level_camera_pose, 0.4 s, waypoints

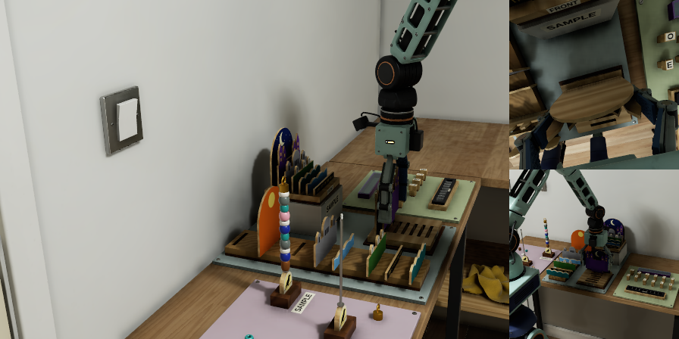R 267 499 1208, 0 100 0, 43 0 90, 119. Camera 561, -1 32 95, 100 3 0
R567625552500600500543500590119

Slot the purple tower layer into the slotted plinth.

R567627552499600500543500590111
